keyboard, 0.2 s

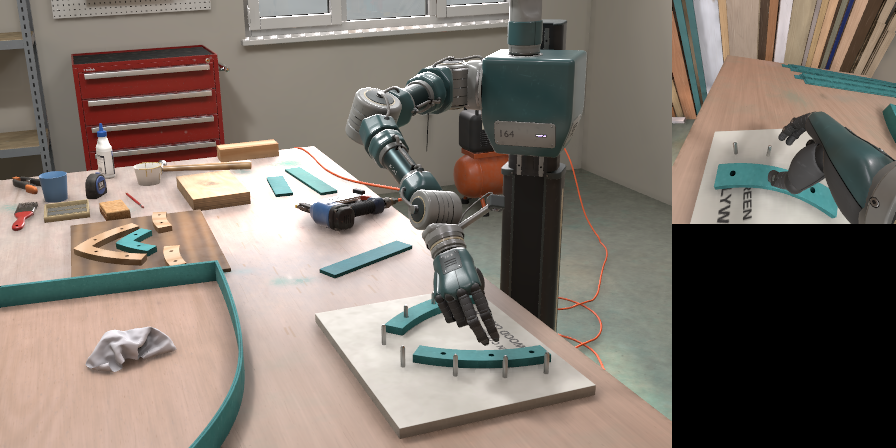R 224 595 1195, 40 90 -19, -19 -12 -97, 49, tips 15 15 125, 23 79 126, 6 79 125, -10 40 66, -21 39 60. Base. Camera 684, -1 32 95, 100 4 0

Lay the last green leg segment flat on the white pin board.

> a1 f2 w5 i1 q3 j3
